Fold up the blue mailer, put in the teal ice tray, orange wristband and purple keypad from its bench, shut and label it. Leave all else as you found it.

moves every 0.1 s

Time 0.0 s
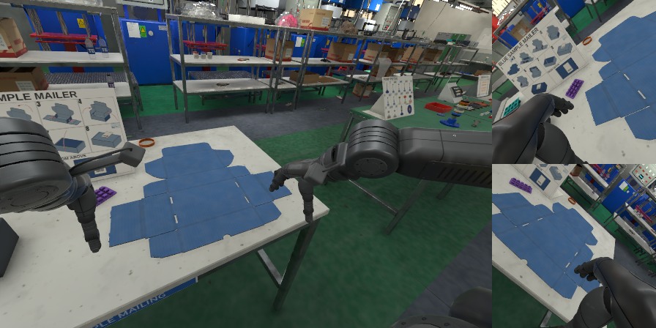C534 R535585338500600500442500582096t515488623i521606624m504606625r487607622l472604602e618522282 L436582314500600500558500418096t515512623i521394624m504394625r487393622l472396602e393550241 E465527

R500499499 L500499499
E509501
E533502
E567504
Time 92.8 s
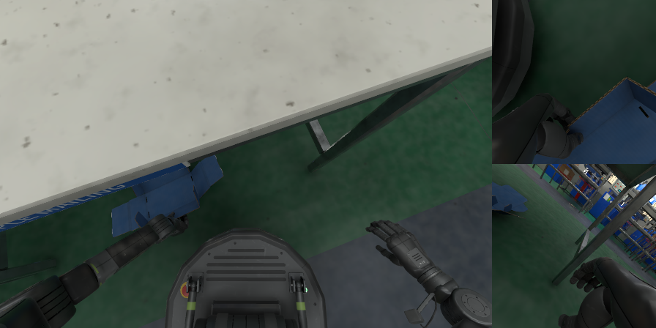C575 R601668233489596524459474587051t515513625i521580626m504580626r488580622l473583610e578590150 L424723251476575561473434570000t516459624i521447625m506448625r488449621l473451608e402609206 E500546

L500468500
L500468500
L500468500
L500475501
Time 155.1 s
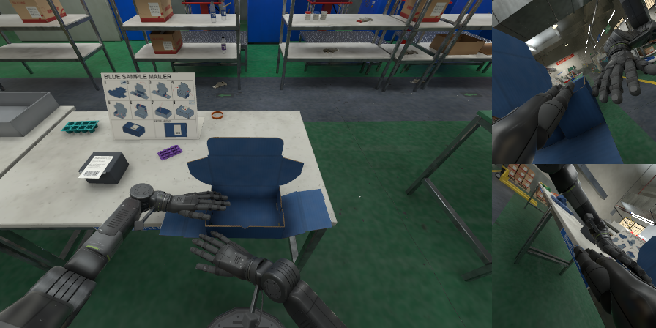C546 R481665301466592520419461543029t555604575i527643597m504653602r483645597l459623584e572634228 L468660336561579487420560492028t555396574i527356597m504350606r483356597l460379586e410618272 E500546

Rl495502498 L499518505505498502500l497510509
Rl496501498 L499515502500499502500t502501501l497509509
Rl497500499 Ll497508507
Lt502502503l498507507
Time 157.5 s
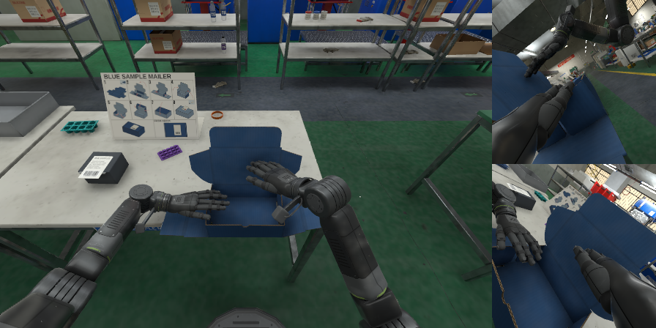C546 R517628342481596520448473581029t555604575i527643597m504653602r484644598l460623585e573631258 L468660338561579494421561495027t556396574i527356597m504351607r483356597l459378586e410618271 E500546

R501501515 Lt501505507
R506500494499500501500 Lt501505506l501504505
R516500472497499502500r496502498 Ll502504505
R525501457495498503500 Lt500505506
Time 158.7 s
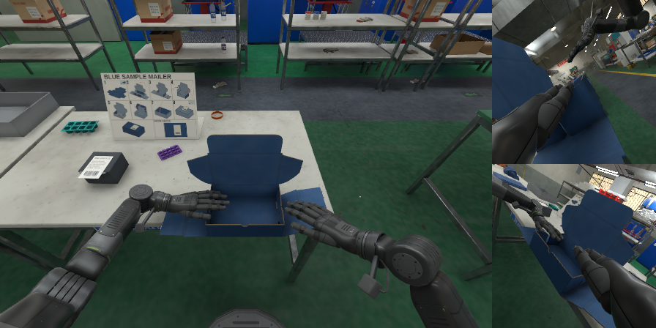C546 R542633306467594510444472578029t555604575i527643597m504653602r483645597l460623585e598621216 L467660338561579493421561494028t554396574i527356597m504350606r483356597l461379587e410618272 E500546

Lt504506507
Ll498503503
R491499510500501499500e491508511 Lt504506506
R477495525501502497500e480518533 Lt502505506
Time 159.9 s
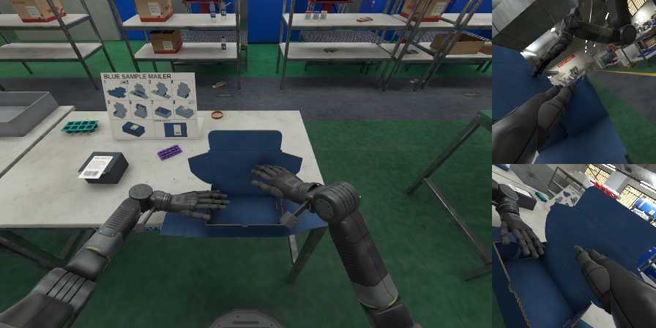C546 R520630337480596518448474581029t555604575i527643597m504653602r483645598l460623585e575631254 L468660338561579494421561495029t556397575i527356597m504350606r483356597l461376585e410618271 E500546

R490504536503503501500e492496520 Lt501504505l497508507
R491505536504503501500r498501499e500493522 Lt499503505l498504503
R494504529m500500501e501494517 Lt495501504l499504503
R497502516m500501500e499497509 Lt494501504m500501500l500503502
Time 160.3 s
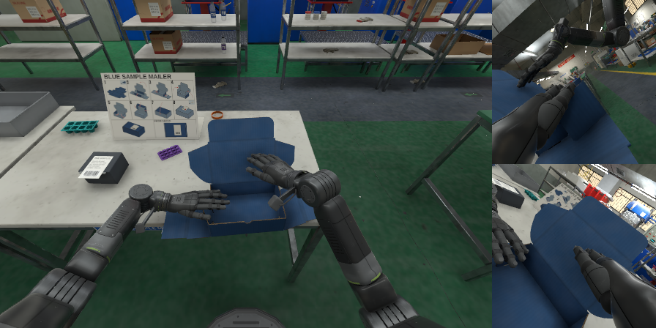C546 R516631351480595524451469582029t555604575i527643597m504653602r484644599l460623585e573629263 L468660338561579495421561495029t556398576i527356597m504350606r483356597l459377585e410618271 E500546

R505500494499499500500r497502498 Lt493500504m500497496l500504502
R516497471497498501500 Lt496501504m500496495
R525496457495497502500m500500499 Lt497501504l501505504
R528495452494496502500m500499500r498500500 Lt495502506l501502501
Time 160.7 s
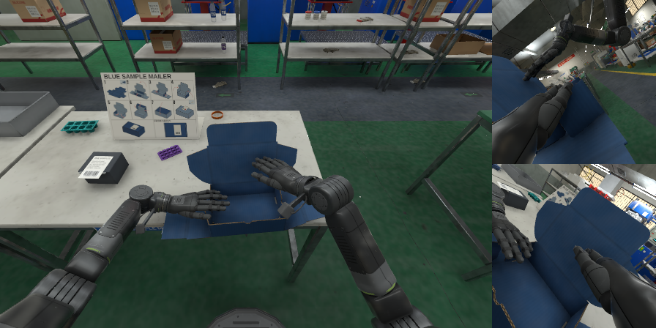C546 R520631345478595522450470582029t555604575i527643597m504654602r482646596l460623585e580629256 L468661337561579494421561495026t553395573i527356597m504350607r483356597l458379585e410619270 E500546

R529496451494495502500r500499501 Lt496503506l501500500
R530498452494495502500r501499501 Lt497503506l501500500
R532501454495495502500m500501500e536488454 Lt499504507l501502504
R536505457496495503500r501500500e536482447 Lt498504507
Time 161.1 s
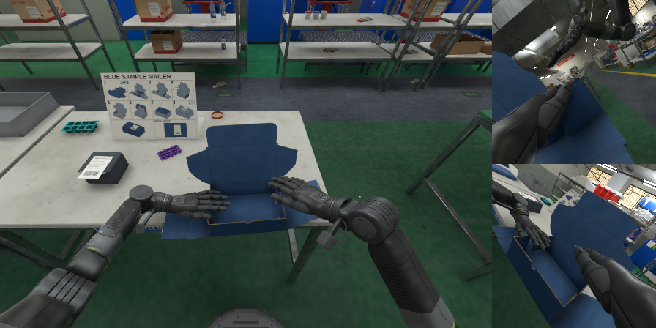C546 R534629322474596513446474580029t555604575i527643597m504653602r482645597l460623585e595626239 L468661337561579492421561494026t552394573i527356597m504350606r483356597l460377584e410618271 E500546

R539508459496495504500e535475443 Ll501504505
R540509460497495504500e532469441 Ll500503504
R540510461498495504500e524467441 Lt498504507l500503504
R540511463498495505500e514467444
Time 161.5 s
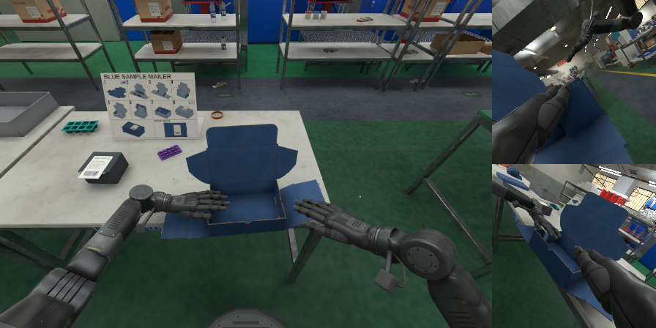C546 R550633305467594508442473577029t555604575i527643597m504654602r482645597l460623585e608614214 L467661337561579493421561494026t551395573i527356597m504350606r483356597l461377585e410618271 E500546

R538517471502496506500e500476451 Lt498504508l500504505
R536525484508498507500e484491459
R531532498513500508500e468511474
R523533510516502509500e461524491 Lt496503507
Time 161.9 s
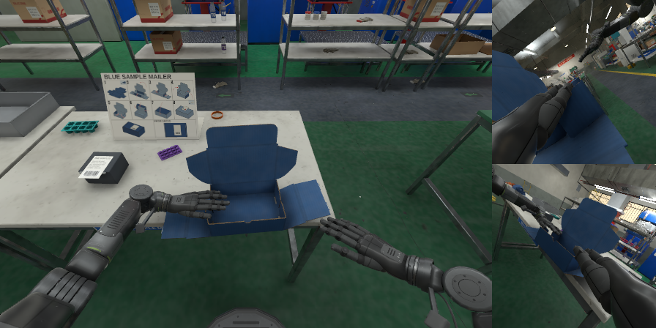C546 R565642297457589517443459571029t555604575i527643597m504654602r482645597l460623585e602610198 L467661338561579493421561494027t552395575i527356597m504350606r483356597l461377585e410618272 E500546

R517533516517503508500 Lt497504506
R516533518517503508500 Lt498504506l499504504
R516532518517503508500
R515533518517503508500 Lt496503506
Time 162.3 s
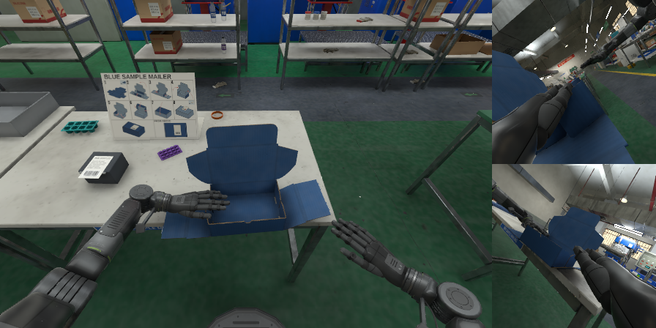C546 R573655305447575540453435560029t555604575i527643597m504654602r482645597l460623585e588622203 L468661338561579493421561494027t551395574i527356597m504350606r483356597l460378586e410618271 E500546

R514533518517503507500
R515533518517503507500
R515533518517503507500 Ll500503503
R514531517515503507500 Lt497503506
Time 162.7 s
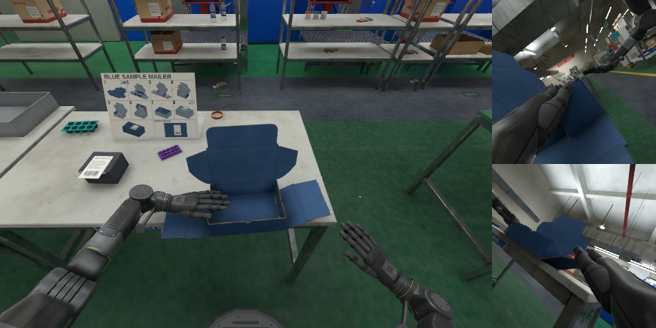C546 R579668312441555559465417542029t555604575i527643597m504654602r482645597l460623585e581630219 L468661338561579493421561494027t551395574i527356597m504350606r483356597l460378586e410618271 E500546

R511527515513503506500
R506516509507502503500
hold
Ll499503503
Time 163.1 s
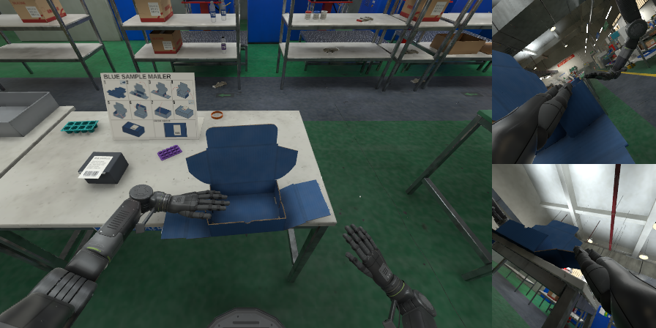C546 R582674316440543567471410532029t555604575i527643597m504654602r482645597l460623585e581631231 L467661337561579493421561494027t551395574i527356597m504350606r483356597l461378586e410618271 E500546

R500501501499500500500
hold
hold
hold
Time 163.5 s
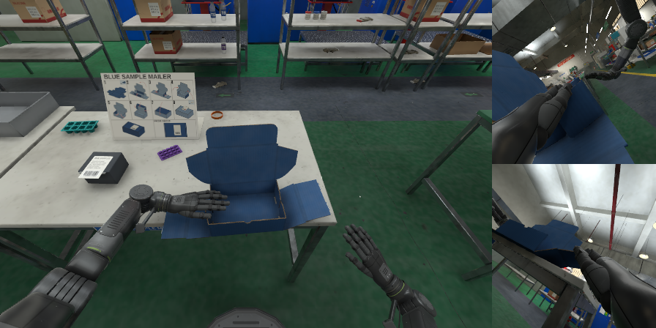C546 R582675316440543567471410532029t555604575i527643597m504654602r482645597l460623585e582631232 L468661337561579493421561494027t551395574i527356597m504350606r483356597l460378586e410618271 E500546

hold
Lm500501500
R499501502 Lm500497496
Lm500496495l500502503
Lt497502506
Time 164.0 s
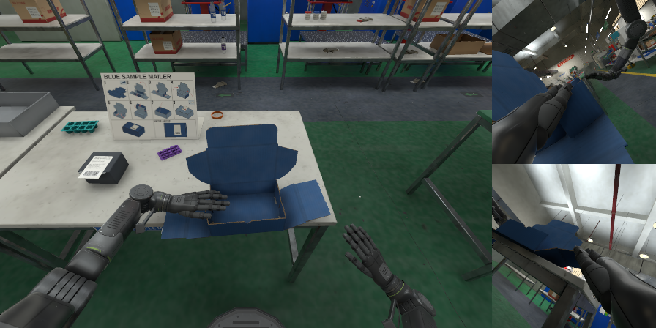C546 R582675316440544567471410533029t555604575i527643597m504654602r482645597l460623585e582631232 L468661337561579493421561494026t551395574i527356597m504351607r483356597l460378585e410618271 E500546

Ll500502503
Rm500502498 Ll500502503
Rt505498501i500498502m500501498 Lt497504506
Rt520479513i498490511m500494506r501497503 Lt496503506
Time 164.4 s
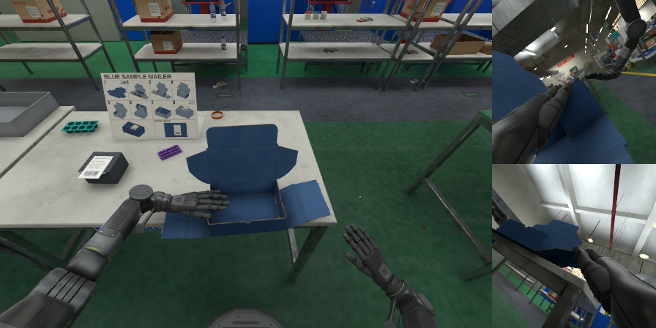C546 R582675316440544567471410533030t558602575i526642599m504653603r482645597l460623585e582631232 L467661338561579493421561495026t551395574i527356597m504350606r483356597l460375583e410618271 E500546

Rt520450531i497481517m500478516r502488511l502497504 Lt498504506l500505506
Rt496422545i496473521m500466519r503481516l506492510
Rt452410537i496474516m500465514r504475517l509485514 Ll500505506
Rt446436519i498482509r503475513l508488510 Lt498503506
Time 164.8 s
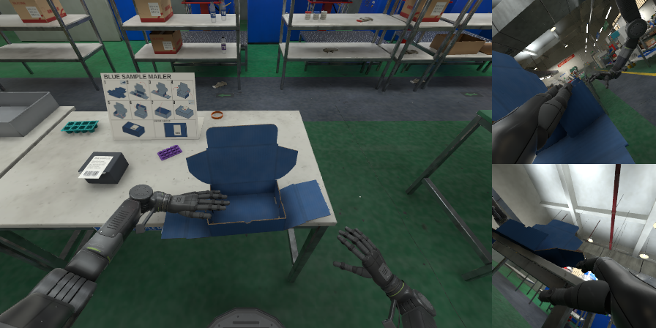C546 R582675316440544567471410533085t546513625i522612622m504615625r486621616l468611597e582631232 L468661338561579494421561495027t551395574i527356597m504350606r483356597l460376584e410619271 E500546

Rt458462502i499490504m500488501r502482508l505494505 Lt497503506l499505505
Rt482484497r501490503l502497502
Rl502497502
Rt496497499l502497502 Lt496503506l499503503
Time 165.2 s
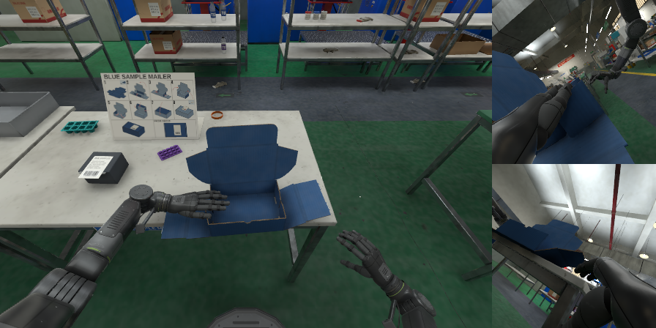C546 R582675316440544567471410533096t517488623i521606624m504607625r488607621l471606601e582631232 L467661338561579493421561495026t551395574i527356597m504350606r483356597l460378586e410619271 E500546

R499499504500499499500t497500500i500499501m500498501r500498500l501498502 Lt496502506
R496494519499494499500t498501500l500498502
R493487533498489498500t500502501i500497501m500497500r500498500
R490480535496487496500t500505502i500496502l500498501 Lt499504506l500502503
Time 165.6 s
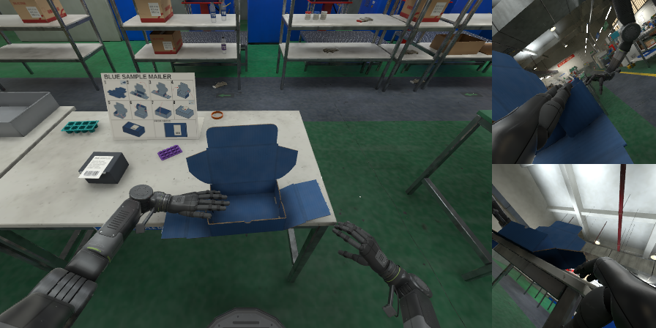C546 R580671325434546560466411531096t515490624i521603625m504604625r488604621l472603603e584631239 L467661337561579493421561495026t551394574i527356597m504350606r483356597l459377585e410618271 E500546

R487476526495487495500t500502501i500498501r500498500 Lt498504506
R485472516496488494500t500504501i500497501 Lt499504506
R484470510496489494500t500501500i500499500m499497500r500497500l500501500e511496496 Ll500503503
R484470508496489494500t500503501i500501500m500498500l500499501 Lt500504506
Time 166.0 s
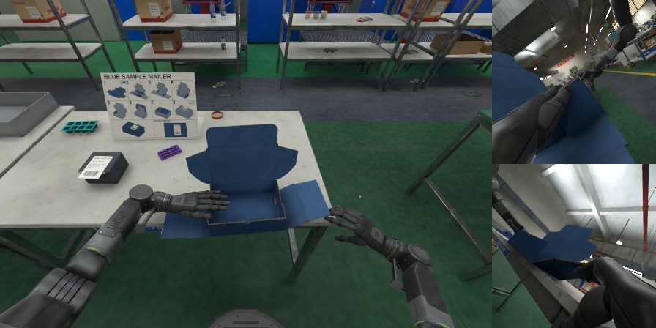C546 R573660330430555545453417529092t515493624i521600626m504602625r488602621l472603603e589629241 L467661337561579493421561495026t551395574i527356597m504350606r483356597l460376584e410618271 E500546

R484471507497489495500t500510502i500498501m500497501r500497500l500497502
R483470506498489496500t500501500i500499500m500499500l500498501 Lt499504507l500504504
R481472505498488497500t500506501i500494501m500497500r500498500l500498501 Lt498504507
R478475505499486498500t500517502i500491502m500494500 Ll499504504
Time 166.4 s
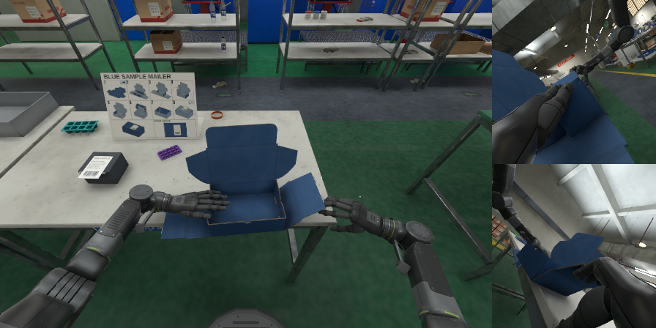C546 R567650331427561532444420524083t515498626i521596627m504599625r488599621l472599605e593627243 L467661337561579493421561494027t552395574i527356597m504350606r483356597l461378585e410618271 E500546

R476478506499485499500t500524502i500490501m500493500r500498500l500499500 Ll499504504
R473482507499485499500t501529499i499488500m500492500 Ll499504504
R470486507500485500500t501521497i499490499m500494500 Ll499504504
R468489507500485501500t501508497i500496499 Lt498503507l499504504
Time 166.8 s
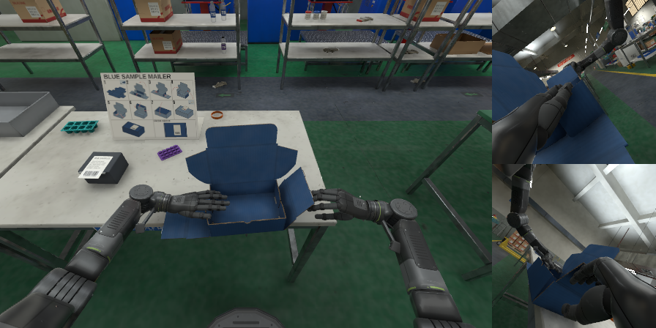C546 R554641333422561513439421510037t516531626i520580628m504589625r488598621l473594607e593625253 L467661337561579493421561494027t552395574i527356597m504350606r483356597l460379586e410618271 E500546

R470491506500486500500t499483498i501500497m500489500r500484500l500489502 Lm500501500
R481494504500491500500t499475499i501507498m500495500r500489500l500495502 Lm500497496
R493498502t499474499i500513498m500504500r500499500l500502499 Lt496503506m500496495
Rt500480500i500516500m500515500r500511500l500508497 Lt497504506
